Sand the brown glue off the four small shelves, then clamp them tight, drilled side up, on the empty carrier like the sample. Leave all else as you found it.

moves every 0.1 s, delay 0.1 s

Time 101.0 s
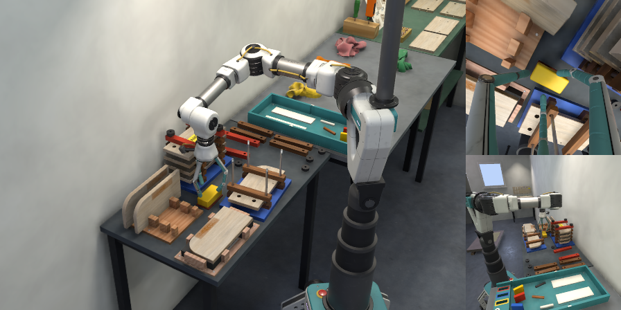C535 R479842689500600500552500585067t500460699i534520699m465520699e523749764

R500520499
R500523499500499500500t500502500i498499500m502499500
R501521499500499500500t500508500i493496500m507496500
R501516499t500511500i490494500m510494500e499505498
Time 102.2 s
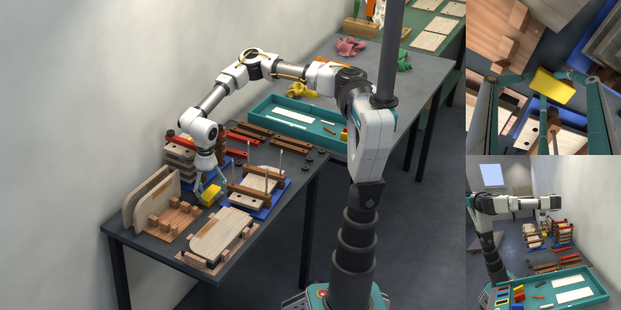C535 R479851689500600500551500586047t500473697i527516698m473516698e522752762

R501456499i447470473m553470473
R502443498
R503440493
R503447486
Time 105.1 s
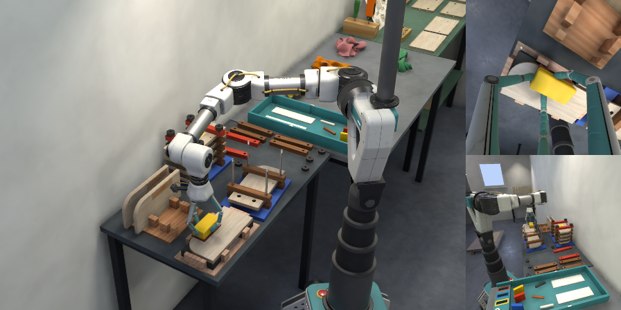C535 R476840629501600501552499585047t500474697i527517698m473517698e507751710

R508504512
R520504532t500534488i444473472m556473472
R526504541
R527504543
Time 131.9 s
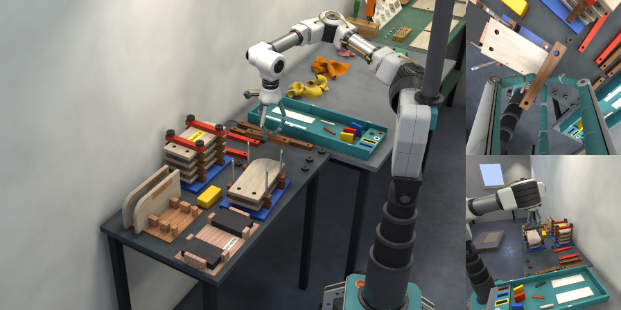C535 R535805723500600500543500590020t500476699i510507697m490507697e593727790

R494502486498500501500
R494503486498500501500
R496505490
R499508494499500501500t500524492i498484496
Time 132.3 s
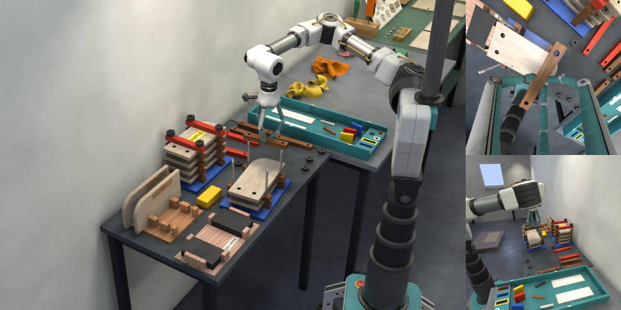C535 R533806719499600497543503590020t500476699i510507697m490507697e591728788

R501514497
R501522498
R501532499
R501541499
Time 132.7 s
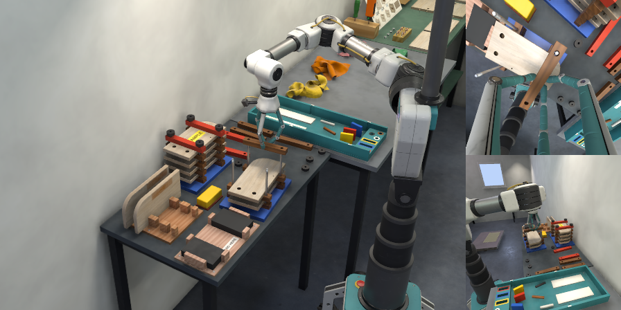C535 R533814718498600497543503590020t500476699i510507697m490507697e590732788

R501546499e497521501
R501545499t500518495i498488498m502489498e497518500
R500535499t500506498i499496499m500496499e497515499
R501524498t500499500i501500500m499500500
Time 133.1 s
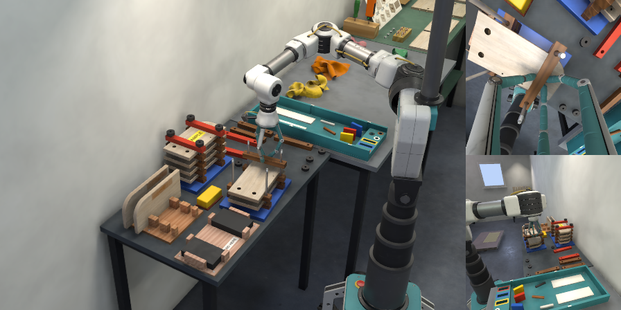C535 R533829718499600497543503590021t500476699i510508697m490508697e589738788

R501513499t500499500i501500500m499500500
R501506499t500499500i502501500m498501500
Rt500499500i503501500m497501500
Rt500495500i508504501m492504501
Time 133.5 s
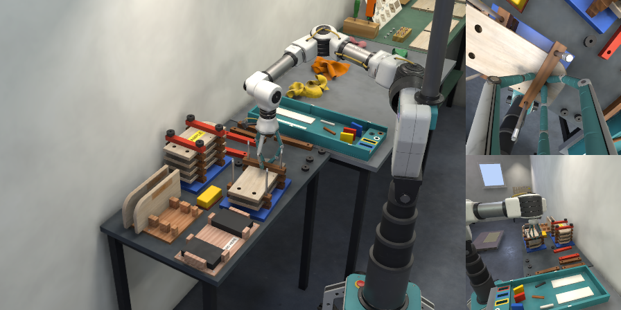C535 R533833718498600497543504590025t500473699i512509697m488509697e588740788

Rt500493500i512505501m489505501
R501499499t500496500i510505501m490505501
Rt500501500i507503501m493503501
Rt500503500i503501501
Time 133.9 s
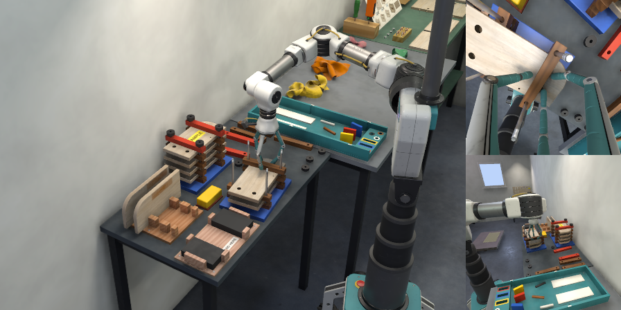C535 R533833718498600497543504590046t500468699i524514699m476514698e588740788

Rt500503500
R501492500
R500481501500501500500
R499473508
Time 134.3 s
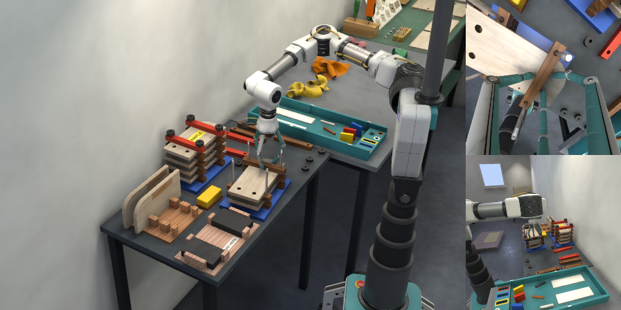C535 R533831719498600497543504590045t500471699i525515699m475515699e589739788

R498472519501502500500
R496482535
R493497551501502499500
R491510562501502499500
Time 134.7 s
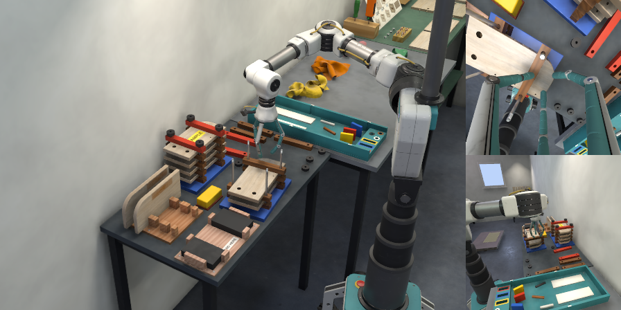C535 R531824729498600498545503589045t500471699i525515699m475515699e594737793

R491517567501502499500
R491518567501502500500t500501500i498499500m501499500e524509517
R492518567501502500500t500507499i490494498m509495498
R491518566501502500500t500501500i498499500m502499500
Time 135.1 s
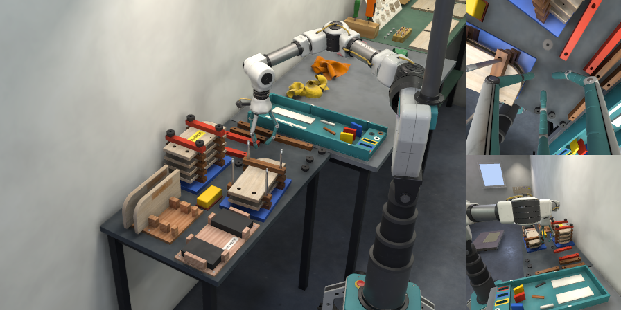C535 R527831753499600498547502588040t500473699i522513699m477513699e603741799

R491519567501502500500t500508498i490494497m510494498
R491519568501502500500t500498501i505503502m496502502
R491519570501503500500i505503501
R491519569i507504502
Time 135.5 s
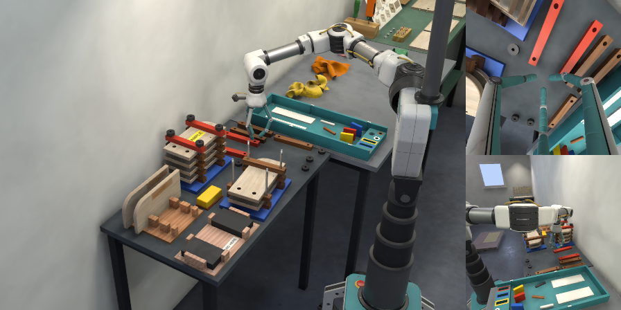C535 R523838777500600498550502587037t500474699i522512699m479512699e607745802

R491519568502502500500
R492517561502502501500t500499500
R493513551
R495509536
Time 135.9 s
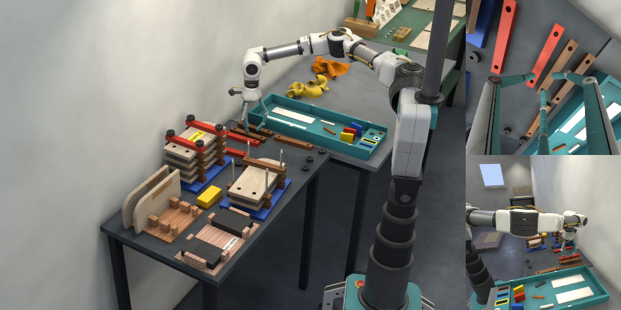C535 R520845799500600499552501585042t500473700i524514700m477513700e607750802

R498504519501501500500
hold
hold
R501498499
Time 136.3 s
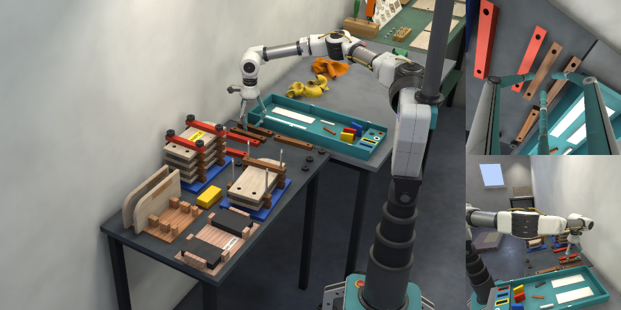C535 R519846805500600500553500585042t500472700i524514700m477513700e606751801

hold
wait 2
R500505498e497502498
R500511498e496505497
R500518498e494509496
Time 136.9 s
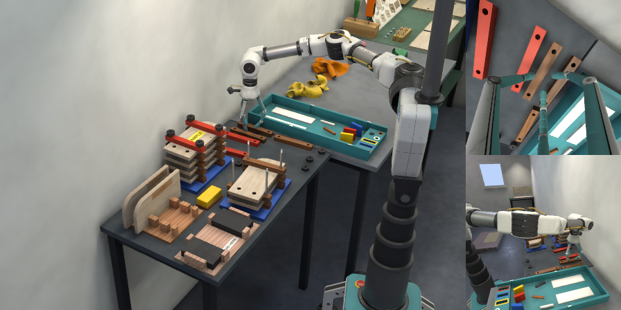C535 R519848805500600500553500585042t500472700i524514700m477513700e605751801

R500520498t500503500i497498500m503498500
R501518498t500509500i493496500m508495500
R501513499t500512500i489494500m511494500
Rt500501499i498499499m502499499
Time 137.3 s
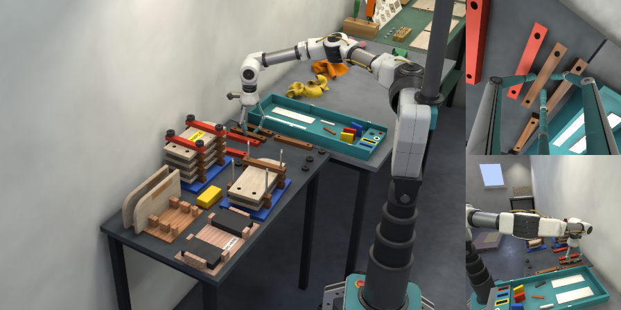C535 R518854804500600500553500585030t500478700i518512700m483511700e604754800

Rt500507497i492494496m508493496
R501498499t500514494i485488492m515487492
R500492499t500518493i482487492m518486491
R500478499t500521493i484486493m517485492
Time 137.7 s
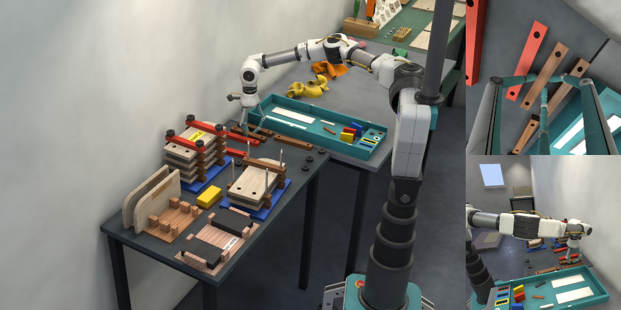C535 R519855804500600500553500585021t500478698i510509696m489510697e604754800

R501463498501499501500t500522493i490487496m513485494
R501450494t500520494i492486496m509485495
R501443487500499500500i493485496m509484495
R501446474
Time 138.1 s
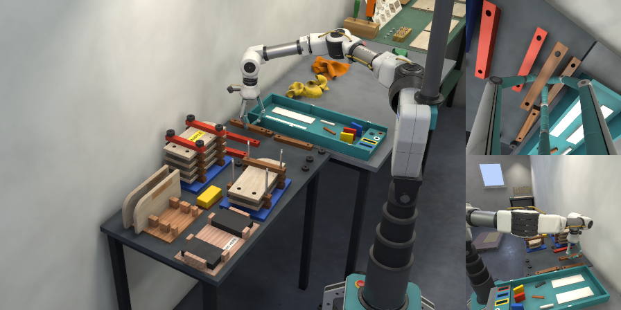C535 R518840803499600500552500586019t500478698i509509697m491509697e607747802

R501453460500498499500i493484495m508483495
R502462445e496481497
R501467434500498500500i494484495m506483495
R502470429
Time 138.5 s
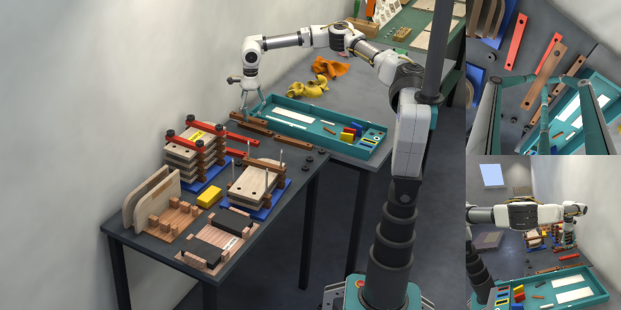C535 R519826787500600500550500587019t500477699i510508697m491508697e607740801

R502472430i495484496m505482496
R502473431500499500500
R501472432499498499500i496484496m504482495
R501473432e478486483
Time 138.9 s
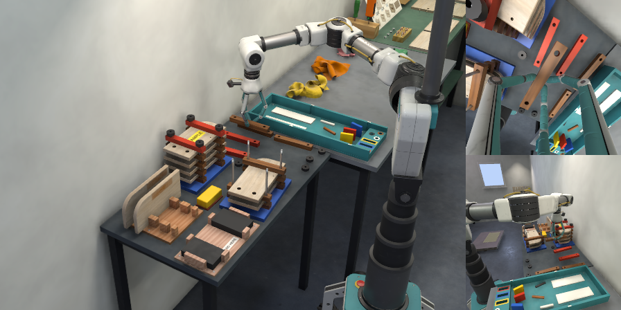C535 R520817763499600501549500587019t500476699i510507697m490507697e601736797

R501473433i498484496m504483495e478484482
R502473432500499500500
R502473432500498500500
R502473432
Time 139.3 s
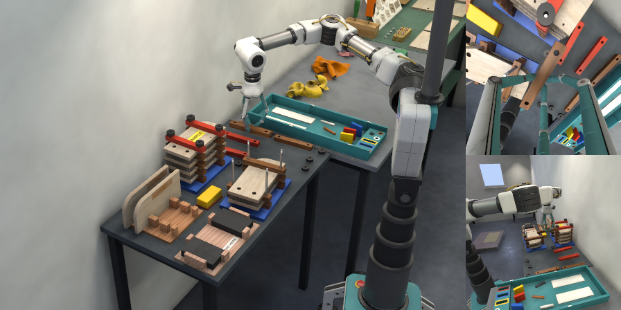C535 R520808739500600500547500588019t500476699i510507697m491507697e593730790

R501473433
R501473433499499500500
R502473432e474483466
R502475432499498500500
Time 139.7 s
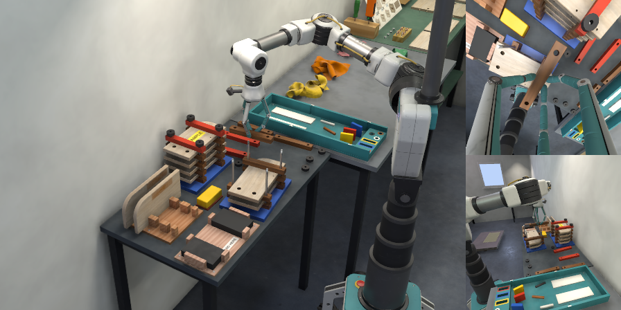C535 R520799716500600500546500589019t500476699i510507697m491507697e583725779

R502479434
R502495445500498500500
R501511460
R501527477
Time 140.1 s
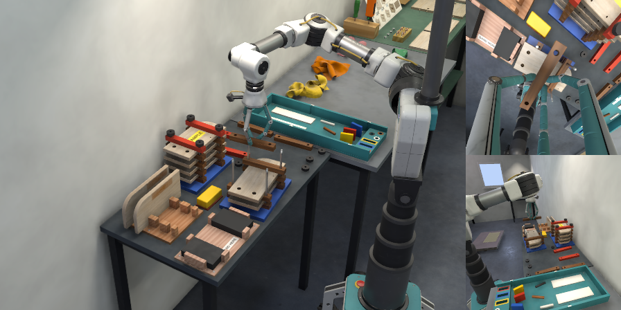C535 R521796696500600500544500590019t500476699i510507697m491507697e575722767

R501532489t500523493i498485497m503483496
R501525496
hold
hold
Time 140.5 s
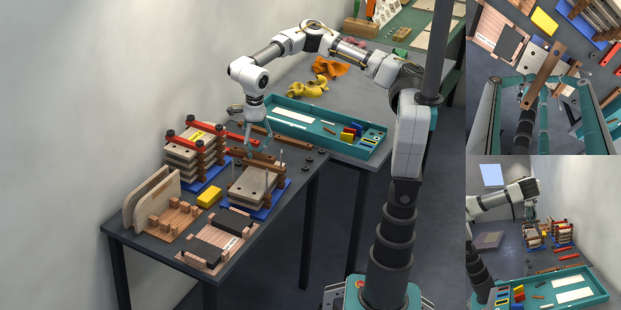C535 R521805694500600500544500590020t500476699i510507697m490507697e573726766

hold
R501499499
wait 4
R498499493500500501500
R496501488499500501500
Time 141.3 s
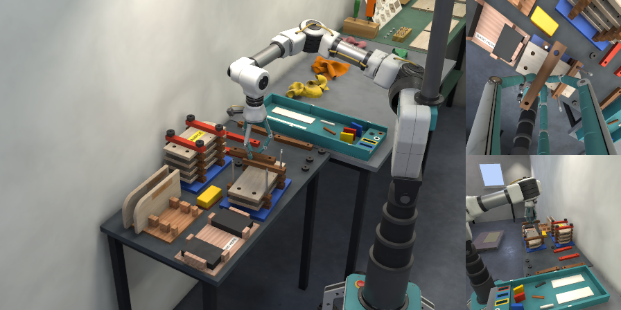C535 R521805694500600500544500590020t500476699i510507697m490507697e573726765

R495503485498500501500
R495505487
R497506491499500501500t500524492
R499508495
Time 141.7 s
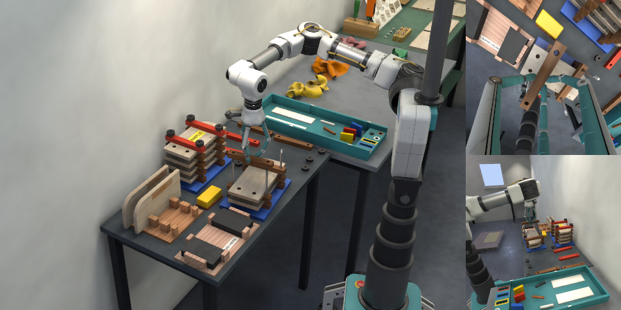C535 R519807689499600498544502590020t500476699i510507697m490507697e571728763

R500514498
R501521499
R501532499
R501540499
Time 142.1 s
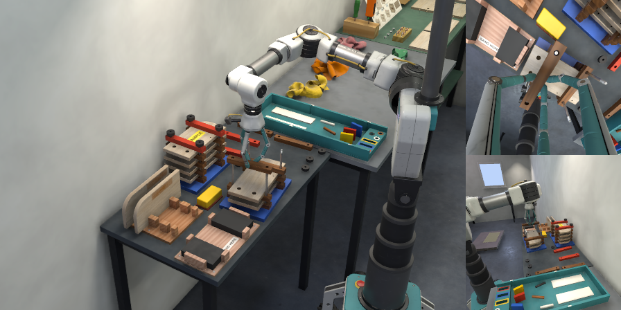C535 R519814689499600498544503590020t500476699i510507697m490507697e571731763

R501545498e496523499
R501544499t500518494i496492497m503488497e496522498
R501536499t500506498i499496499m501496499e497517498
R501525499t500499500i501500500m499500500
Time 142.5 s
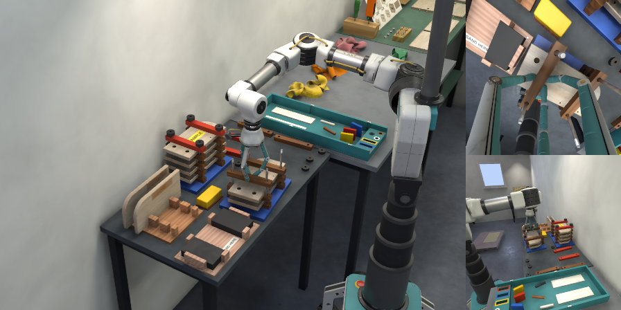C535 R519829689499600498544502590020t500476698i510508697m490508697e569739762

R501513499t500499500i502500500m499500500
R501505499t500499500i502501500m498501500
Rt500499500i503501500m497501500
Rt500495500i508504501m492504500
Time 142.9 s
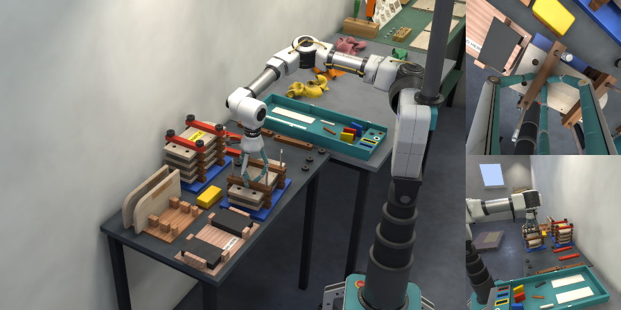C535 R519833689499600498544503590025t500473699i512509697m488509698e569740762

Rt500493500i511505501m488505501
Rt500495501i510505502m489505502
Rt500500501
R501497499500502500500t500503500i503501501m497501501
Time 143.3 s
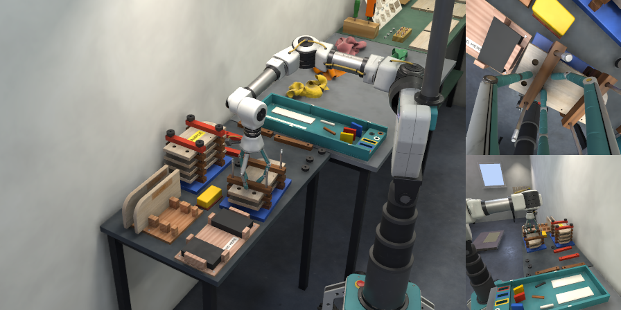C535 R519833689499600498544503590046t500467700i524514699m476514699e569740762

R501487498500509501500t500504500
R501473498500519502500
R501456499500530503500t500501500
R500446502500539504500
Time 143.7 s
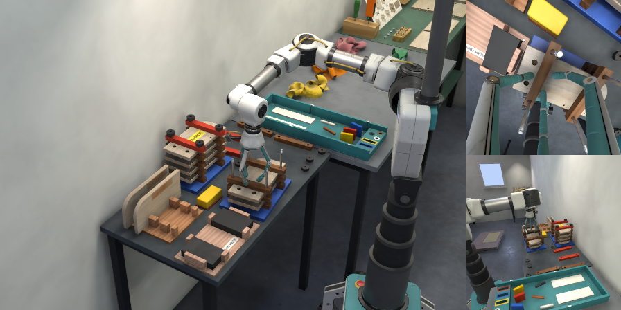C535 R519826689496600498560504580045t500471700i525514699m475514699e570736763

R495447508499544504500
R489455516499545504500
R481468526499545504500
R473478535500545504500t500503500i498499500m502499500e509485508
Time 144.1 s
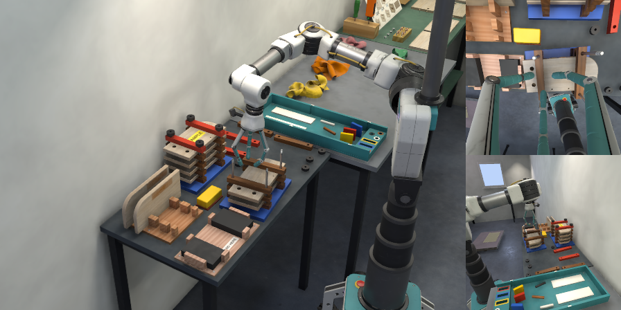C535 R515810694491600500592509538045t500471699i525514699m475514699e573726766

R468487543500545504500i497498499m503498499
R465491547500545504500t500509498i489494497m511493497
R464493548500545505500t500501500i499499500m501499500
R463494549500545505500t500507498i492495498m508495498
